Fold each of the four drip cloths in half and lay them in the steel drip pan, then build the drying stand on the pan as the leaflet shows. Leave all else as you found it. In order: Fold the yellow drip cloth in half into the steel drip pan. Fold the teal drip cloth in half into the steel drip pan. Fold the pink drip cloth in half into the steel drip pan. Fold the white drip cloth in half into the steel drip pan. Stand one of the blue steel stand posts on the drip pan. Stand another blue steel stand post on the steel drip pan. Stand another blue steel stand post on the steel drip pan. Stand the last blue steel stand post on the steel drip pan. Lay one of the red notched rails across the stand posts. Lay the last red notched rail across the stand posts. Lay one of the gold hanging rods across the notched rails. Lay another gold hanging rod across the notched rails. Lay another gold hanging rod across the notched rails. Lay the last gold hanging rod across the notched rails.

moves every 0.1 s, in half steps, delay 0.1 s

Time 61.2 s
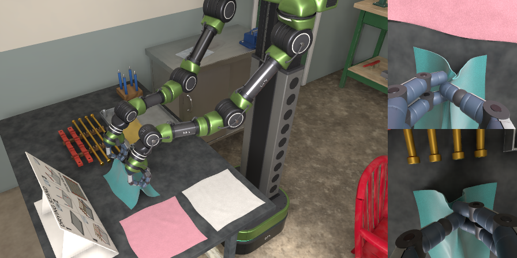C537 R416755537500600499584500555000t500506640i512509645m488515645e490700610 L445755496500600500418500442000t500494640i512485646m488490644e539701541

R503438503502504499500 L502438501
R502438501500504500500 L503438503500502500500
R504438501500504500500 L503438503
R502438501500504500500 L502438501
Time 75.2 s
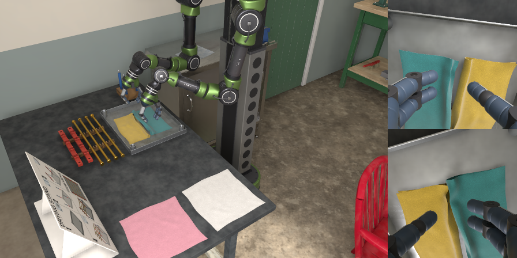C537 R419752647500600500591500542037t500472646i512526647m488526647e495724709 L447752605500600500418500443036t500527646i512474647m488474647e544723619

R491500484 L491500482
R479502464500498500500 L479500464
R467502445 L465502443
R462504432500496500500 L457504431
R455504422500496500500 L450506421
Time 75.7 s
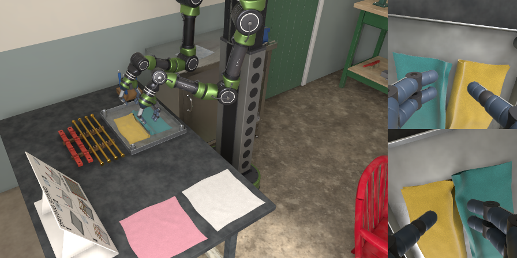C537 R415753641500600500590500543037t500472646i512526647m488526647e489724704 L444753600500600500418500443036t500527646i512474647m488474647e539722617

R452504414498496501500 L448506415
R447504409498496501500 L444506408498498501500
R446506405498494501500 L441504405
R443506402 L438504399
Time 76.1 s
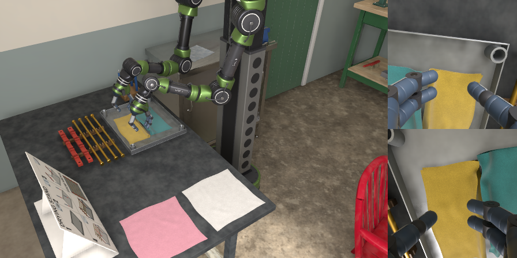C537 R407754627500600500589500545037t500472646i512526647m488526647e479721693 L435754585500600500418501442036t500528646i512474647m488474647e529719613

R442506400498494501500 L437506397
R442506400 L437506397501498502500
R442506400498494501500 L440506399
R443504404 L441504403
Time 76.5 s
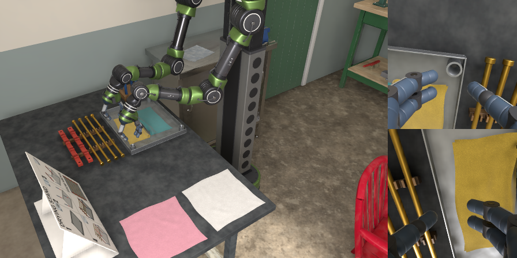C537 R397755610501600500588499547037t500472646i512526647m488526647e469715680 L424755568501600500419501442036t500528646i512474647m488474647e518713605

R447504409499496502500 L444504406498498501500
R451504416499496502500 L446504414
R455504422 L452504420
R460502432498496501500 L457502431
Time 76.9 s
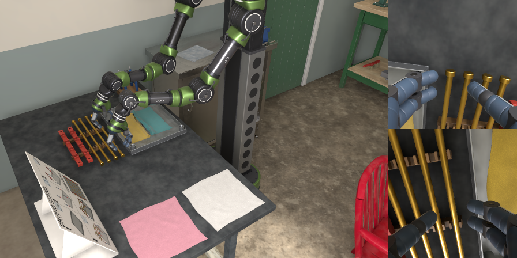C537 R387757593500600500587500550037t500472646i512526647m488526647e459705667 L413757551501600500419501441036t500528646i512474647m488474647e507705597

R467500443 L464502442
R479500464 L477500463
R491498482 L491498482
hold
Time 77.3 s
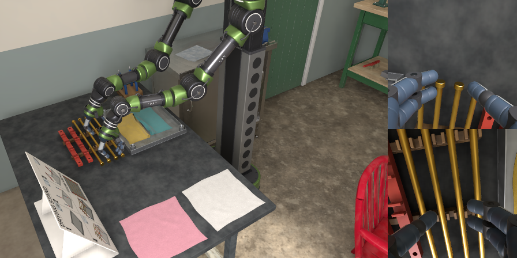C537 R383757585501600500586500551037t500472646i512526647m488526647e454698661 L409757543501600500419501441036t500528646i512474647m488474647e501698592

L502496501
hold
hold
B500502500
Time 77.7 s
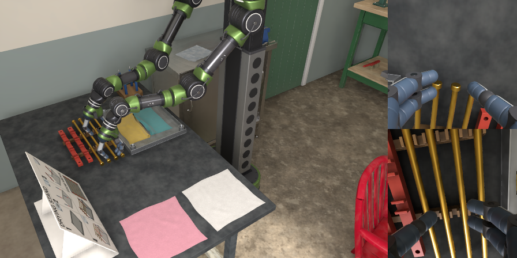C537 R383757585500600500586500551037t500472646i512526647m488526647e454698661 L409757543500600500419500441036t500528646i512474647m488474647e501698592

B500507500
B500515500
B500523500
B500532500
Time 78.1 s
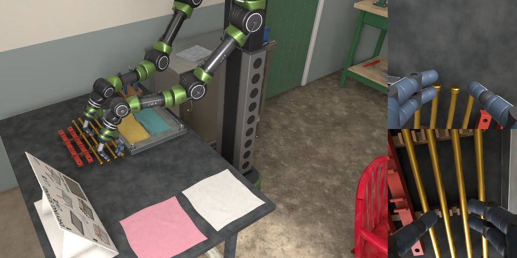C537 R384757583501600499586500551037t500472646i512526647m488526647e457698656 L410757541501600499419500441036t500528646i512474647m488474647e504698587

B501539500
B501546500
B501552500
B500558501
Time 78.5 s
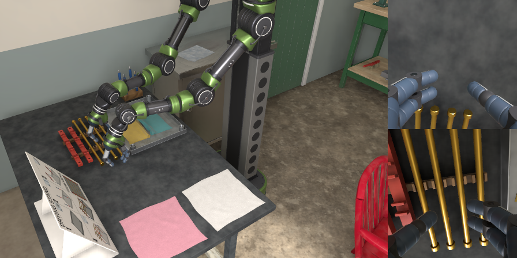C537 R394757568500600499586500551037t500472646i512526647m488526647e467698641 L420757526500600500419500441036t500528646i512474647m488474647e514698572

B500563501
B500567501
B501570500
B501571500
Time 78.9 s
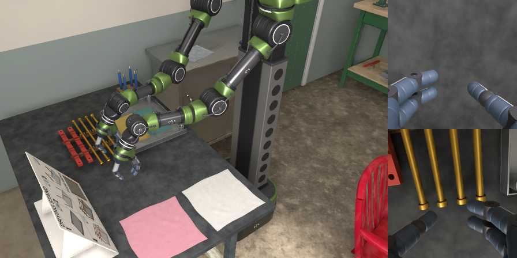C537 R409757546500600499586500551037t500472646i512526647m488526647e483698619 L435757504500600500419500441036t500528646i512474647m488474647e530698550

B501573500
B501573501
B501572501
B500570500
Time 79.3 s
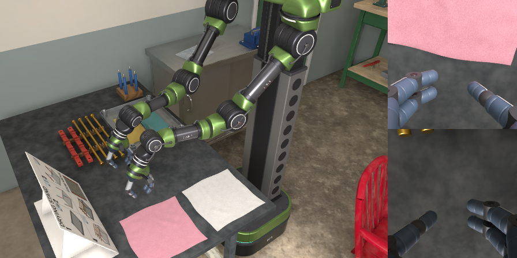C537 R426757521500600500586500551037t500472646i512526647m488526647e500698594 L452757479500600500420500441036t500528646i512474647m488474647e547698525

B500568500
B500565500
B501560501
B501555500
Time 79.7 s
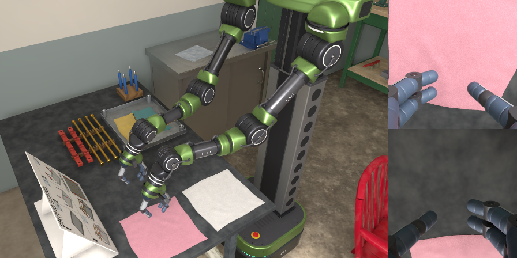C537 R444757496500600500586500551037t500472646i512526647m488526647e515698572 L470757454500600500420500441036t500528646i512474647m488474647e562698503

B501549500
B500542500
B500534501
B500527500
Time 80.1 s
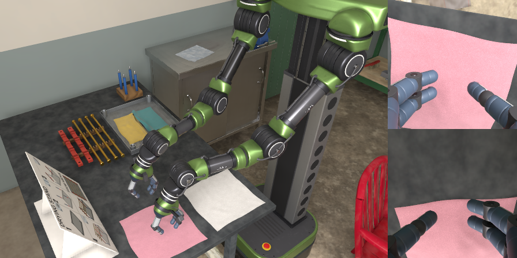C537 R453757482500600500586500551037t500472646i512526647m488526647e525698557 L479757440500600500420500441036t500528646i512474647m488474647e572698488

B500519500
B500511500
hold
hold
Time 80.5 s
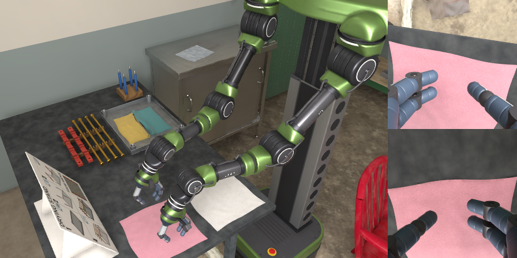C537 R457757476500600500586500551037t500472646i512526647m488526647e528698552 L484757434500600500420500440036t500528646i512474647m488474647e575698484

hold
hold
hold
hold
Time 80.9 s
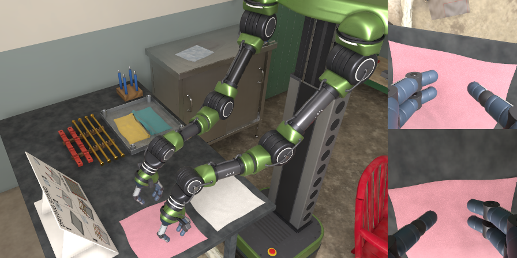C537 R457757477500600499586500551037t500472646i512526647m488526647e528698553 L483757435500600500420500441036t500528646i512474647m488474647e575698484

R502510501 L502510499
R501524502 L502524499500502500500
R501540502 L502538499500504500500
R500548500 L502548499
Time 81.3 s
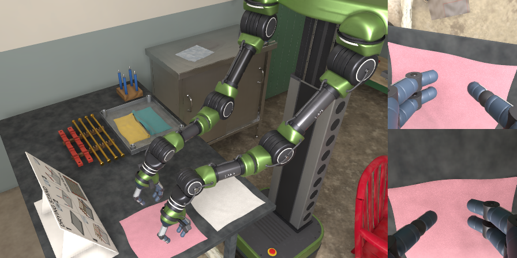C537 R457760477500600500586500551037t500472646i512526647m488526647e528698552 L483760434500600500419500441036t500528646i512474647m488474647e575698483

R502552501 L502552499501504502500
R502552499501500502500 L502554499501504502500
R502548501 L501548498
R502540501 L502542499500504500500
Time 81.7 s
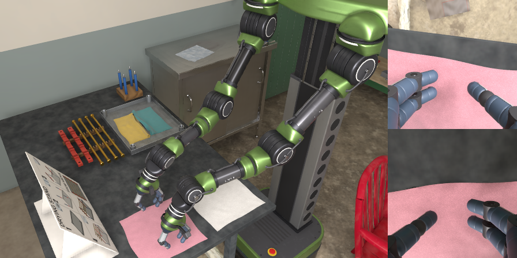C537 R457768476500600500586500551037t500472646i512526647m488526647e527696551 L483768434500600500418500443036t500528646i512474647m488474647e574697482

R502530501 L502528499
R501518502 L502520501
R501510502 L502510501
R501508504 L502508501
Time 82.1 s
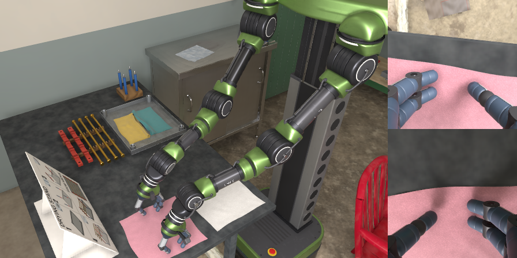C537 R457774476500600500586500551037t500472646i512526647m488526647e526695550 L483774434500600500417501444036t500528646i512474647m488474647e573695481

R503508503 L502506501
R502506501 L501506502
L503506503
R502504501
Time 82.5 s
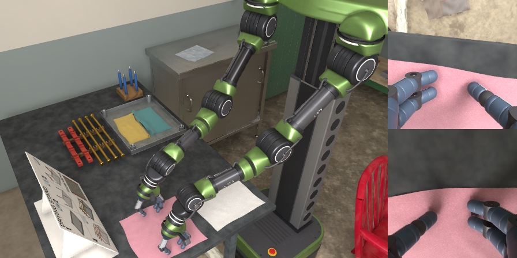C537 R457775476500600500586500551037t500472646i512526647m488526647e526694549 L483774434500600500417500444036t500527645i512473647m488474647e572694481

Rm500501500
hold
hold
R503504503t500504500i500496500m500496500 Lt500496500i500504500m500504500
Rt500505500i500495500m500495500 Lt500495500i500505500m500505500
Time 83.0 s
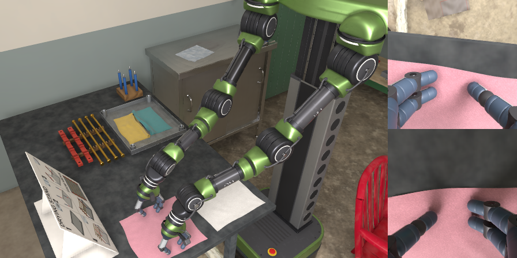C537 R457775476500600500586500551036t500473646i512526647m488526647e525693549 L483774434500600500417500444035t500527646i512473647m488475647e572694481

hold
Rt500505500i500495500m500495500 Lt500495500i500502500m500505500
Rt500505500i500495500m500494500 Lt500495500i500501500m500505500
Rt500505500i500494500 Lt500495500m500505500
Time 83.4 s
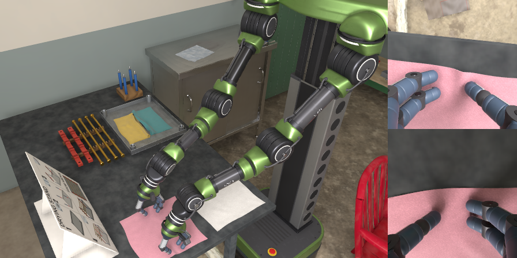C537 R457774477500600500586500551028t500479646i512525647m488524647e525694549 L483774434500600500417500444029t500523646i512473647m488481647e572694481

Rt500505500m500499500 Lt500494500m500505500
Rt500505500i500498499 Lt500499500m500505500
Rt500505500 L503506503500500500500m500505500
Rt500505500 Lt500500499m500505500
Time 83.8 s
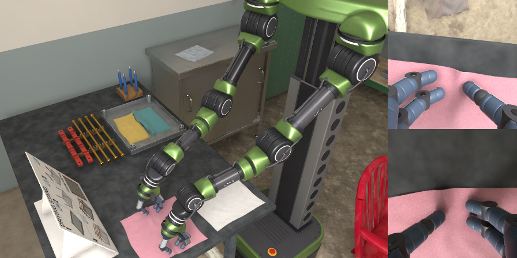C537 R457774476500600500586500551024t500484646i512525647m488525647e525693549 L483774434500600500417500444025t500522646i512473647m488485647e572694481

Rt500505500i500499500 Lm500505500
Rt500505500 Li500501500m500505500
Rt500505500m500499500 Lm500505500
Rt500506500 Lm500506500
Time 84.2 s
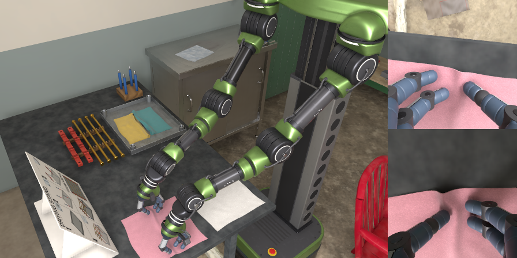C537 R457775476500600500586500551018t500490646i512524647m488525647e525693549 L483774434500600500417500444023t500522645i512473647m488490647e572694481

Rt500506500
Rt500506500 Lt500496499i500503499m500504498
Rt500506500 Lt500486495i500511497m500512494
Rt500509495i500492498m500491498 Lt500478491i500518495m500518491
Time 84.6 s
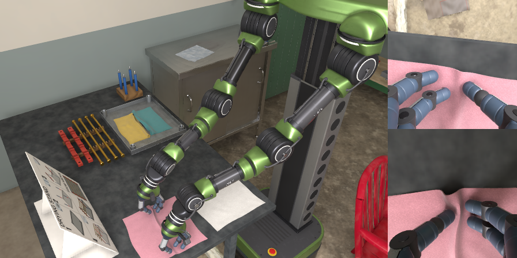C537 R457774476500600500586500551012t500496646i512524647m488526647e525693549 L483775434500600500417500444016t500518644i512475646m488493646e572694481

Rt500517489i500484495m500483495 Lt500478490i500520494m500518491
Rt500522484i500477492m500477492 Li500516495m500514494
Rt500516489i500483494 Lt500486493m500515493
Rt500514491m500484495 Lt500488495i500506499m500516493
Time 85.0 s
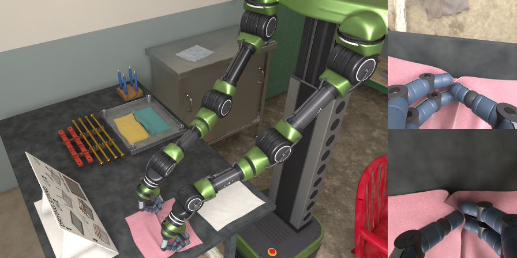C537 R457775476500600500586500551000t500505640i512517645m488518645e526694549 L483775434500600500417500444000t500504639i512493641m488499644e572694481

Li500505499
Lm500516492
Lt500488494i500506497m500517491
Lm500518491
Ri500485495 Lt500487494i500507497
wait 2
R501500502m500484494 L505502503m500519490
R501494502 L507496502t500486493
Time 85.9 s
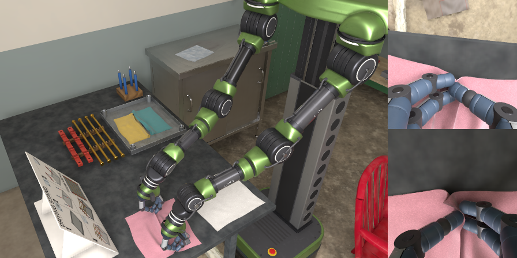C537 R457775476500600500586500551000t500505641i512517645m488518645e526694549 L483775434499600500417500444000t500504641i512494642m488500646e572694481

R501486502 L507488504
R499474502i500484494 L507478504i500507498
R501466502 L507468504t500485492
R501462502 L508462506i500506498
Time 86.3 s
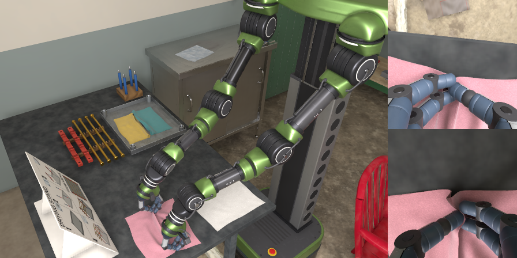C537 R457773476500600500586500551000t500505641i512516645m488516645e526695550 L483773434500600500417500444000t500503641i512496642m488501646e574697482

R500462500 L508460506i500506497
R498464501 L506464505
R498470501 L505472503
L505482503
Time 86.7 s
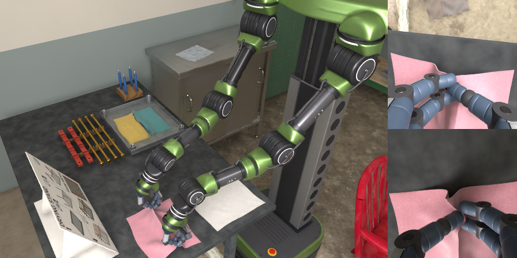C537 R456767476500600500586500551000t500505641i512516645m488516645e527696551 L484767435500600500417500444000t500503641i512496642m488501646e576699483

R501490502
hold
L502496501
hold
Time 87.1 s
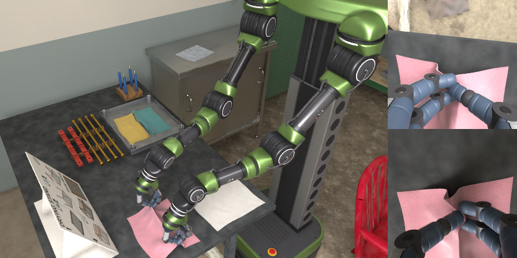C537 R456765476500600500586500551000t500505641i512516645m488516645e527696551 L484766435500600500417500444000t500503641i512496642m488501646e576699484

hold
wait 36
R502478506 L502480506
R500460508500502500500 L501460510
R498446513 L499446513500498500500
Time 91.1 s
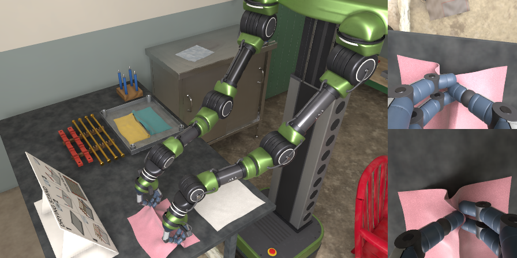C537 R456763476500600500586500551000t500505641i512516645m488516645e527697551 L484763435500600500417500444000t500503641i512496642m488501646e577700484

R498442515 L500442515
R498440515 L500442515
R498440513 L500442515
R498442513 L500440515
